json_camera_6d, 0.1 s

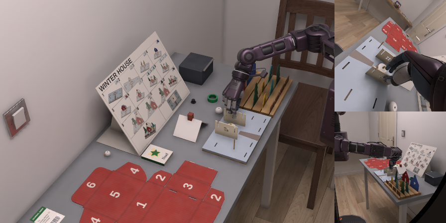R 253 -6 1826, 4 80 60, -58 51 -64, 14, tips 13 26 104, 20 53 106, 5 52 105, -8 33 55, -18 33 50. Base. Camera 1242, -5 -78 -63
{"arm": {"position": [0.253, -0.006, 1.826], "rotation": [0.817, 0.318, -0.481, -0.575, 0.506, -0.642], "gripper": 0.014, "thumb": [0.013, 0.026, 0.104], "index": [0.020, 0.053, 0.106], "middle": [0.005, 0.052, 0.105], "ring": [-0.008, 0.033, 0.055], "little": [-0.018, 0.033, 0.050]}, "base": [0.000, 0.000, 0.000]}

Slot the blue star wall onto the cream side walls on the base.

{"arm": {"position": [0.256, -0.035, 1.816], "rotation": [0.775, 0.352, -0.524, -0.631, 0.480, -0.610], "gripper": 0.014, "thumb": [0.013, 0.026, 0.104], "index": [0.020, 0.052, 0.106], "middle": [0.005, 0.052, 0.105], "ring": [-0.009, 0.034, 0.055], "little": [-0.018, 0.033, 0.050]}, "base": [0.000, 0.000, 0.000]}
